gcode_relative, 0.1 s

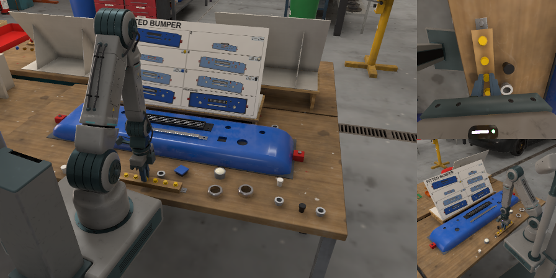R 343 57 31, 0 0 -100, 99 16 0, 12. Base. Camera -457 -559 890, 75 33 -57, 41 -91 0

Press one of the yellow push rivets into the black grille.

G91 G1 X0.0 Y0.1 Z3.0 A0.0 B0.0 C0.0 S0.0
